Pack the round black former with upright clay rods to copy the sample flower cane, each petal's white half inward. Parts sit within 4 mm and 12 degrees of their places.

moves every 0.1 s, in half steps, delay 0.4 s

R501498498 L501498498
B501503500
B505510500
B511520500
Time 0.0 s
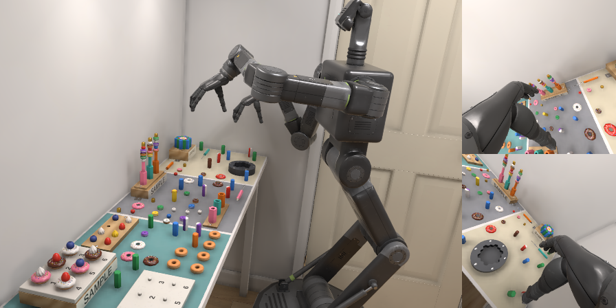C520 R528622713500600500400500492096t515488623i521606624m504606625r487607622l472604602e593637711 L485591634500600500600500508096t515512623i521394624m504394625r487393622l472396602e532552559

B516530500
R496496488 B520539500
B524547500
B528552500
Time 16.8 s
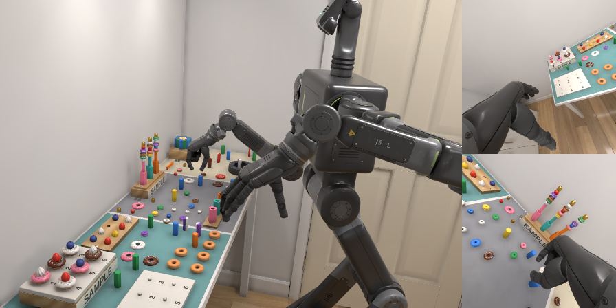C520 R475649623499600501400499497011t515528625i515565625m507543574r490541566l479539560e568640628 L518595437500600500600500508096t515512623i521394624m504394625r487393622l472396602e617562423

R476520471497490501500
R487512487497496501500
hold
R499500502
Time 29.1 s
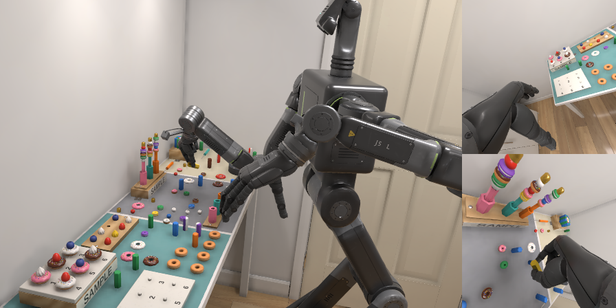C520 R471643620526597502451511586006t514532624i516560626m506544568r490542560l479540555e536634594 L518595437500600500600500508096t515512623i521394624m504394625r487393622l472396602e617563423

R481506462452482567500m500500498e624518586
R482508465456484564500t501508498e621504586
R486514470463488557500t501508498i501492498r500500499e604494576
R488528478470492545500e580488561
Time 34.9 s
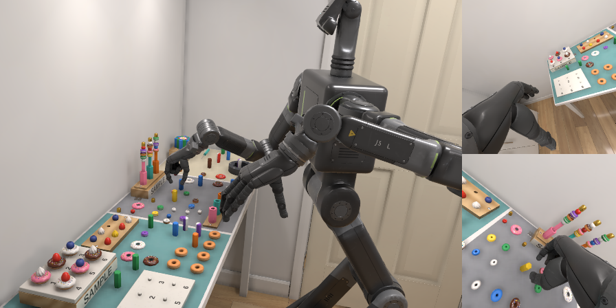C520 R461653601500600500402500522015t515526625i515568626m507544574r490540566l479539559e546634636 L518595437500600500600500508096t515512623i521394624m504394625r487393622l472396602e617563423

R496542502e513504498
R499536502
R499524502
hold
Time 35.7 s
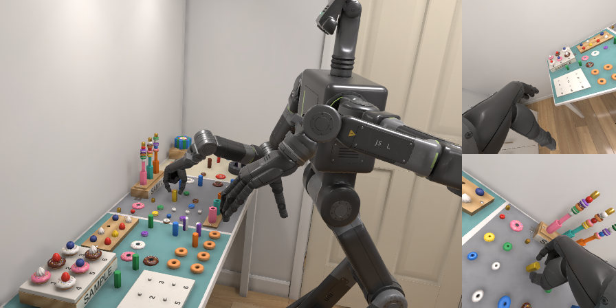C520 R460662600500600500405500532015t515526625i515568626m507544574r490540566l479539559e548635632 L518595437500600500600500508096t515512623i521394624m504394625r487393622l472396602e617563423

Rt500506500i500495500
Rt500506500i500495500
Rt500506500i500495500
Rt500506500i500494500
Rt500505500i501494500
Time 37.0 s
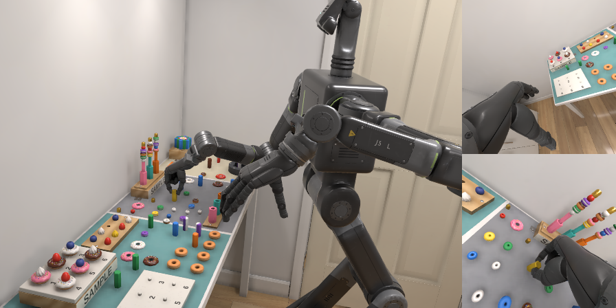C520 R460663600500600500405500532003t515534624i515561625m507544573r490540564l479539558e548635632 L518595437500600500600500508096t515512623i521394624m504394625r487393622l472396602e617563423

R498468503m500500497l500500498
R501456506m500500497r500501497l500501498
R505446510500498500500
R518438528500494500500m500500497l500501498
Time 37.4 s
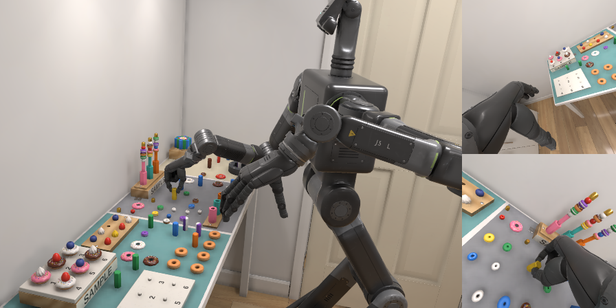C520 R460661600500600500405500532003t515535624i515561625m507544569r490540561l479540555e547635632 L518595437500600500600500508096t515512623i521394624m504394625r487393622l472396602e617563423

R532438548500490500500r499501498
R552456572500486500500
R567478590498482499500
R576492606498478499500m500501499r500502499l500501500
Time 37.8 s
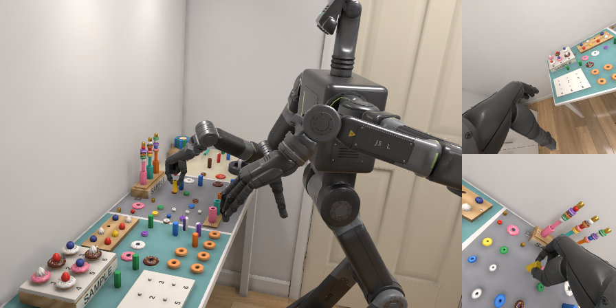C520 R461650602500600500405500531003t515535624i515561625m507544565r491541558l479540552e545633635 L518595437500600500600500508096t515512623i521394624m504394625r487393622l472396602e617563423

R580498610501476498500
R582500611501476498500
R582500611500476500500
R581500609500478500500
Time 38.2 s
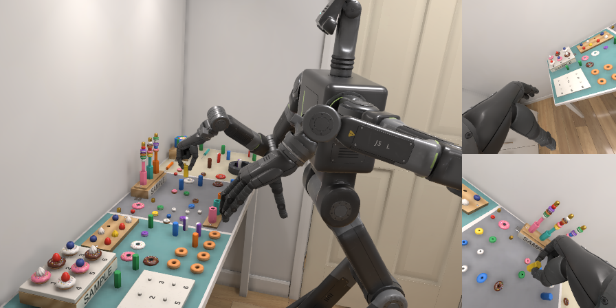C520 R471643615500600500403500522003t515535624i515561625m507544563r490541556l478541551e554631646 L518595437500600500600500508096t515512623i521394624m504394625r487393622l472396602e617563423

R582500611501478498500e626444517
R582500611501478498500e612452498
R582500614501476498500e598456490
R582500614501476498500e581460487
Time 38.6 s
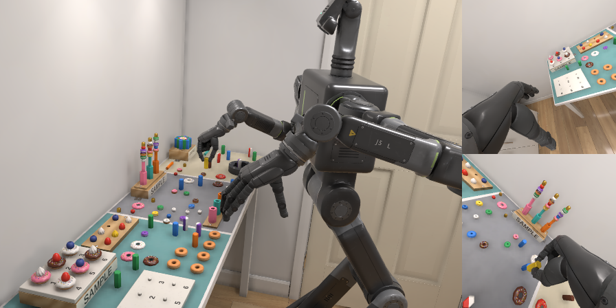C520 R488642638500600500400500505004t515535624i515561625m507545563r490543556l478542551e581619664 L519595437500600500600500508096t515512623i521394624m504394625r487393622l472396602e617563423

R578502609501478498500
R569512594500480500500
R556522577500482500500e522502483
R537526554501488498500e504524479
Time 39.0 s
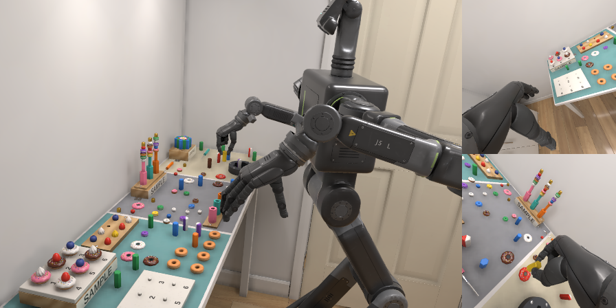C520 R506642661500600500401500488004t515535624i515561625m507545563r490543556l478542551e605608666 L519595437500600500600500508096t515512623i521394624m504394625r487393622l472396602e617563422

R522520533501492498500e498522485
R510512514
hold
hold
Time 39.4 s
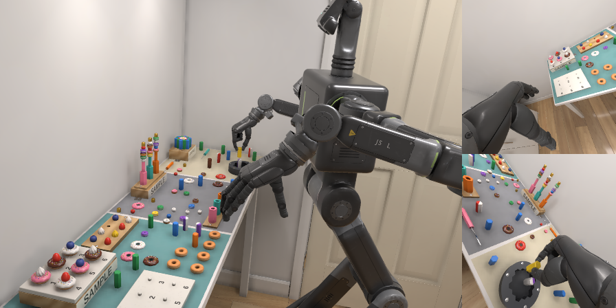C520 R521645681500600500403500474004t515535624i515561625m507545563r490543556l478542551e614604663 L519595437500600500600500508096t515512623i521394624m504394625r487393622l472396602e617563422

hold
hold
hold
hold
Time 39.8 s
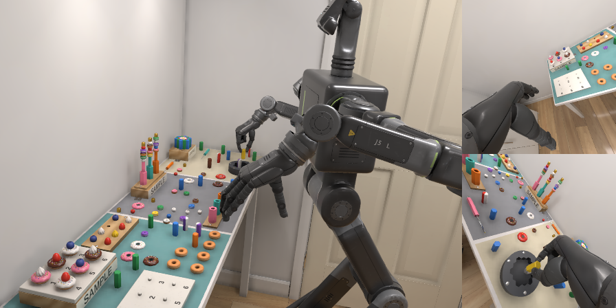C520 R524648685500600500404500471004t515535624i515561625m507545563r490543556l478542551e614607661 L518595437500600500600500508096t515512623i521394624m504394625r487393622l472396602e617563422

R497498498
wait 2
R497500501
hold
R497506501498500499500
R496512502
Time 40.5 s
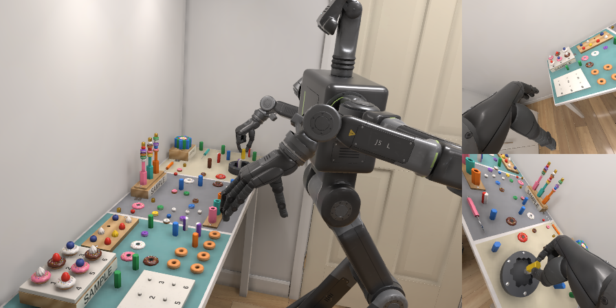C520 R524647685500600500404500471004t515535624i515561625m507545563r490543556l478542551e614607661 L518595437500600500600500508096t515512623i521394624m504394625r487393622l472396602e617563422

R496516502498502499500
R497518501
R500522500
R498524499
R498526499
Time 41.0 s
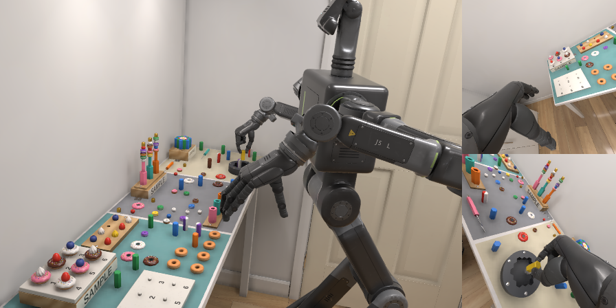C520 R524649685501600500404501471004t515535624i515561625m507545563r490543556l478542551e613607661 L518595437500600500600500508096t515512623i521394624m504394625r487393622l472396602e617563422

R497526501
R497526501
R498524499
R500520500
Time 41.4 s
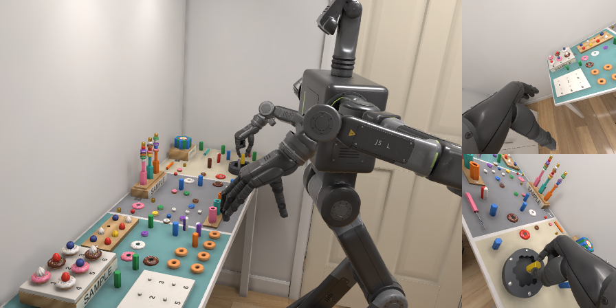C520 R524654685501600499404501471004t515535624i515561625m507545563r490543556l478542551e613609660 L518595437500600500600500508096t515512623i521394624m504394625r487393622l472396602e617563422

R497514501
R496508502
R496504502
hold
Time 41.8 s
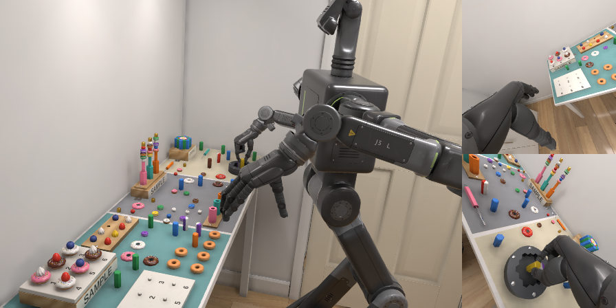C520 R524660685501600499404501471004t515535624i515561625m507545563r490543556l478542551e612611659 L518595437500600500600500508096t515512623i521394624m504394625r487393622l472396602e617563422

R497504501
hold
hold
Rt501507498i501493498
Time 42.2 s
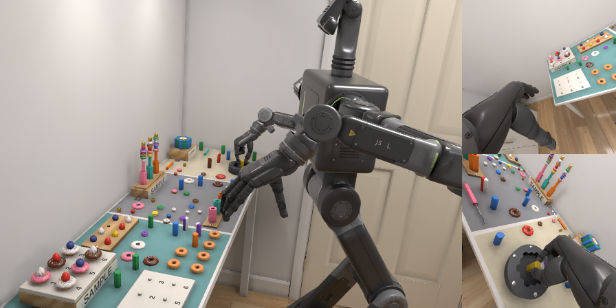C520 R524661686501600499404500471003t515535624i515561625m507545563r490543556l478542551e612611659 L519595437500600500600500508096t515512623i521394624m504394625r487393622l472396602e617563422

Rt500502500i500498500
Rt500499500i500501500
Rt500499500i500501500
Rt500498500i500502500
Rt500498500i500502500
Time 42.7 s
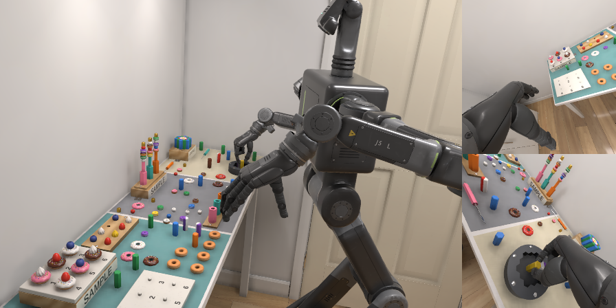C520 R523661686501600499404500471004t515534624i516561625m507545563r490543556l478542551e612611659 L518595437500600500600500508096t515512623i521394624m504394625r487393622l472396602e617563422

Rt500498500i500502500
Rt500497500m500499503r500498502l500499502
Rr500499504l501498503
Rm499499508r500497505l501497504
R498496499m499500504r500499506l501499505
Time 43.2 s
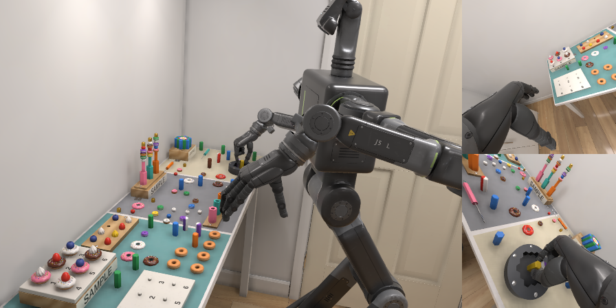C520 R523662686501600499404501471008t515531625i515564625m507545563r490543556l478542551e612612658 L518595437500600500600500508096t515512623i521394624m504394625r487393622l472396602e617563422

R498486499m500500503r500500504
R497474501m500500502r500500504l500500503
R498454503
R500442507501506498500m500500502r500500502l500500502
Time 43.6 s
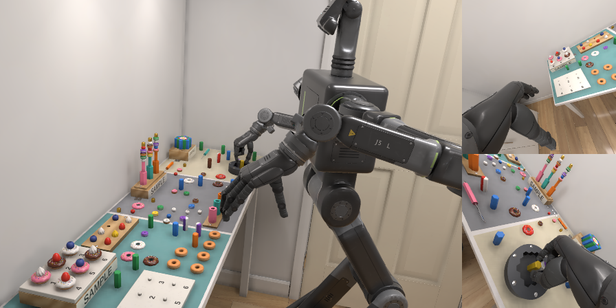C520 R524662686501600499404501471010t515529625i515565625m506544568r490540560l479539555e612612658 L518595437500600500600500508096t515512623i521394624m504394625r487393622l472396602e617563422

R503452518503516495500m500500502r500500501
R505470534505530491500m500500502
R510486553508544486500m500500502
R515496568512558484500m500500502
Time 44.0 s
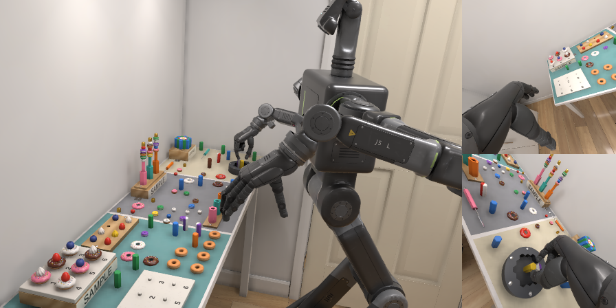C520 R524655686501600499404501472010t515529625i516565625m506544571r490540565l479539559e612610660 L518595437500600500600500508096t515512623i521394624m504394625r487393622l472396602e617563422

R517500576518566483500
R516500580524570484500
R517500583527570486500
R517500583530570486500
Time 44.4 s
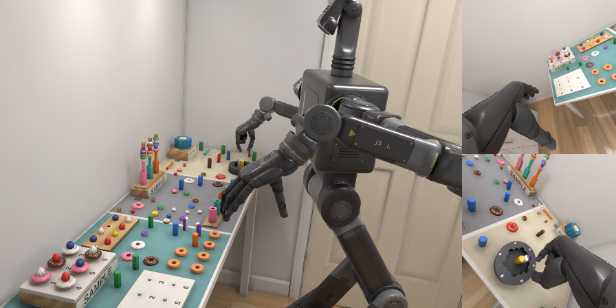C520 R526649695509600503400509497010t515529625i516565625m506544573r490540566l479539560e613607662 L518595437500600500600500508096t515512623i521394624m504394625r487393622l472396602e617563422

R517500583532570487500
R515500582532566489500
R514508572531558491500
R512516557529546492500
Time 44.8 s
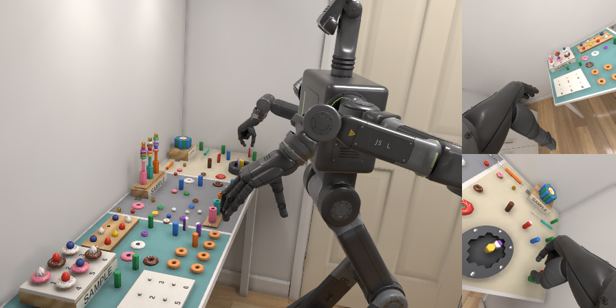C520 R531649712523597511413515547010t515529625i516565625m506543574r490540566l479539560e611607663 L518595437500600500600500508096t515512623i521394624m504394625r487393622l472396602e617563422

R507520537520532494500
R504518524514520497500
R501510510
R499504502
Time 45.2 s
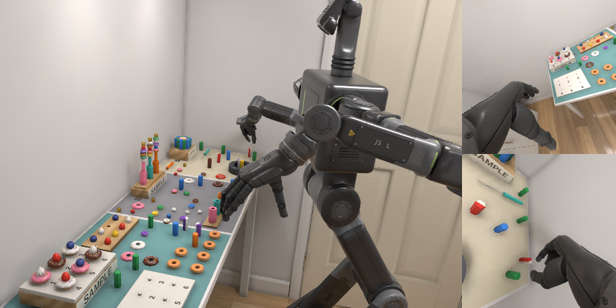C520 R535650728536591518444506583010t515529625i516565625m506543574r490540566l479539560e602609666 L518595437500600500600500508096t515512623i521394624m504394625r487393622l472396602e617563422

hold
hold
R497500501t500497500i499503500
R493502503
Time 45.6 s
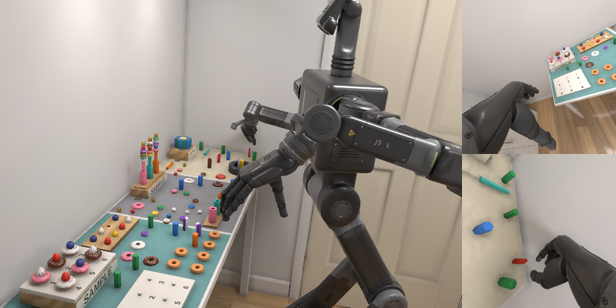C520 R536653733540589521455500589010t515529625i516565625m506543574r490540566l479539560e598612666 L518595437500600500600500508096t515512623i521394624m504394625r487393622l472396602e617563422

R491510504
R489518503500498500500i500501500
R492532502
R496540500
R498536499
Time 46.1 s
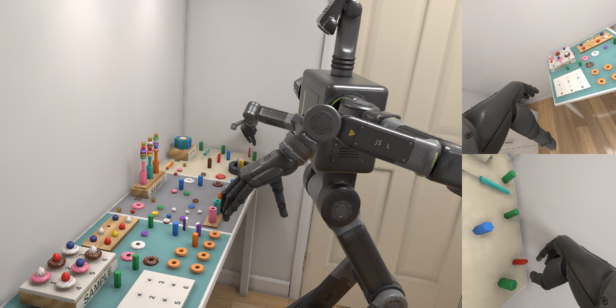C520 R535654733540589521454500589014t515526625i515567625m506544574r490540566l479539560e597612667 L518595437500600500600500508096t515512623i521394624m504394625r487393622l472396602e617563422

R498524499
hold
hold
R498498499
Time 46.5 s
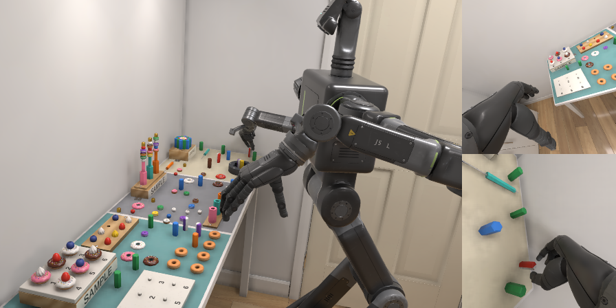C520 R534661734540589521454500589014t515526625i515568625m506544574r490540566l479539560e596613666 L518595437500600500600500508096t515512623i521394624m504394625r487393622l472396602e617563422

hold
Rt500504500i500497500
Rt500506500i500495500
Ri500495500
Rt500505500i500495500
Rt500505500i500495500
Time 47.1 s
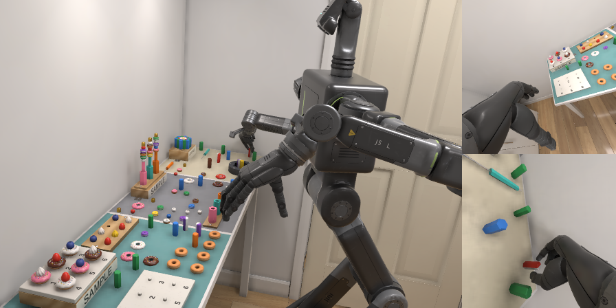C520 R534663734540589521454500589014t515526625i515568625m506544574r490540566l479539560e596615665 L518595437500600500600500508096t515512623i521394624m504394625r487393622l472396602e617563422

Rt500505500i501495500
Rt501503499i501497499
Rt501507497i501493497m500500498r500500498l500500498
Rt501509497i501491497m500500497r500500497l501500497
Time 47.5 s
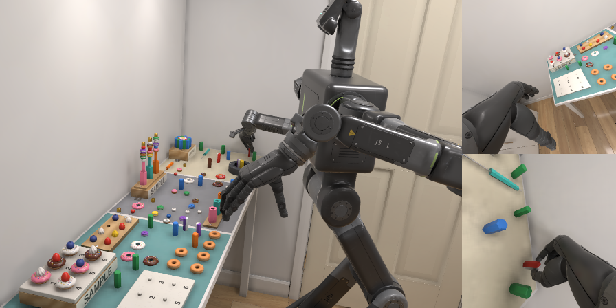C520 R534663734540589521454500589006t515532625i515562626m506544574r490540566l479539560e596615665 L518595437500600500600500508096t515512623i521394624m504394625r487393622l472396602e617563422

R497496501i501491497m500500497
R497492501m500500497r500500497l501501497
R498488499m500500497r500500497
R498484499m500500497l500500498
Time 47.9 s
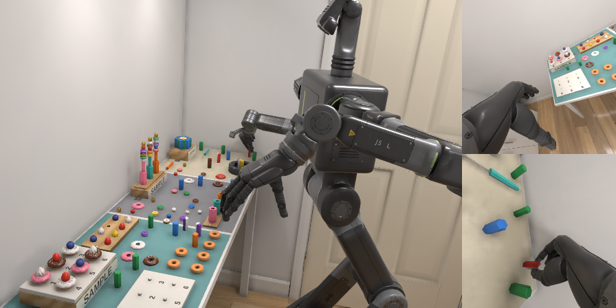C520 R534663734540589521454500589004t515533625i516561625m506544574r490540565l479539559e596615665 L518595437500600500600500508096t515512623i521394624m504394625r487393622l472396602e617563422

R498476499m500500497r500500497l500500498e506488509
R498464499
R497450493t501509497m500500497r500501497l500501498
R495440485498498499500
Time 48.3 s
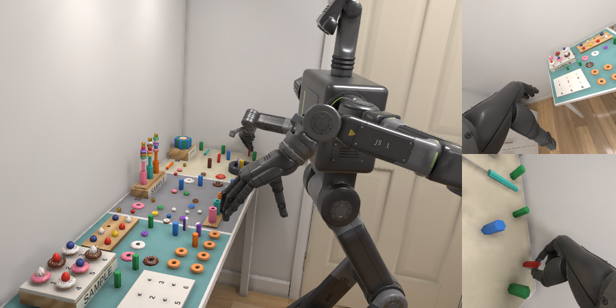C520 R534662734540589521454500589003t515534624i516560625m507544570r490540561l479540555e596614665 L518595437500600500600500508096t515512623i521394624m504394625r487393622l472396602e617563422

R487434464500492500500m500500497l500501498
R478438437500488500500m500500497r499501499
R470458404500482500500e519498493
R463478381498478499500e517504487
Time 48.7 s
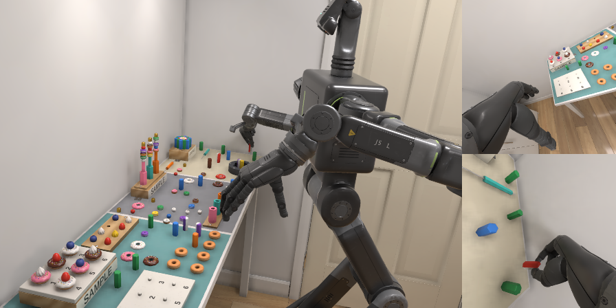C520 R534653733540589521453500588003t515534624i516560625m507544566r491541558l479541553e597611667 L518595437500600500600500508096t515512623i521394624m504394625r487393622l472396602e617563422

R460494367498476499500m500501500r500501499e511510486
R458500366500476500500e500514488
R462512378500478500500e495516490
R467522397498480499500e491514492
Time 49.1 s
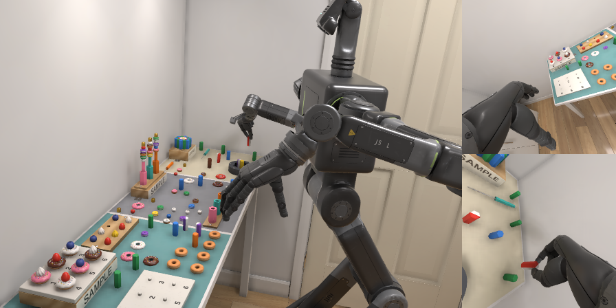C520 R529643718537589526444499583003t515534624i516560625m507544563r490542557l478541551e600611666 L518595437500600500600500508096t515512623i521394624m504394625r487393622l472396602e617562422

R476528429498486499500
R484524457498492499500
R491514480
R497506493
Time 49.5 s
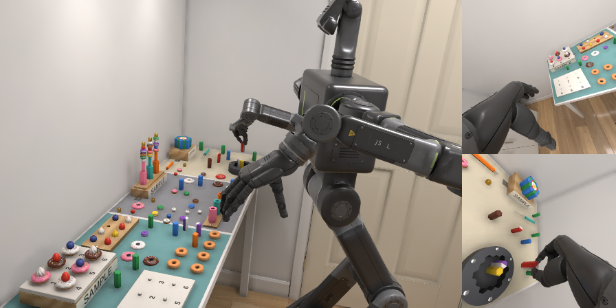C520 R521644691532589532431499572004t515534624i516560625m507545563r490542556l478541551e599614664 L518595437500600500600500508096t515512623i521394624m504394625r487393622l472396602e617563422

hold
hold
hold
hold
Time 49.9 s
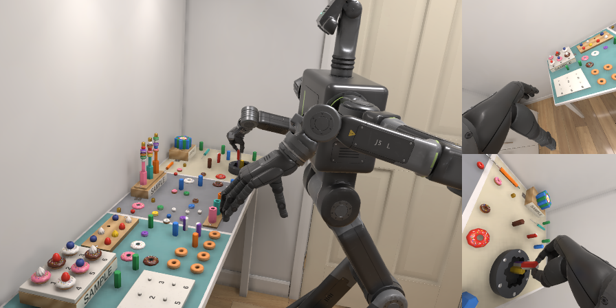C520 R519648683531589533427500568004t515534624i516560625m507545563r490542556l478541551e598615663 L518595437500600500600500508096t515512623i521394624m504394625r487393622l472396602e617562422

R498500503497498505500
R500500504495498509500
R501506503496498507500
R499514502
R497522501
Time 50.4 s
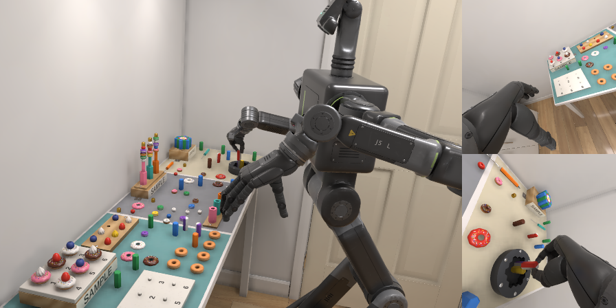C520 R519648683531589533427500569004t515534624i516560625m507545563r490542556l478541551e598615663 L518595437500600500600500508096t515512623i521394624m504394625r487393622l472396602e617562422

R497526501
R497526501
R500528500
R498526499
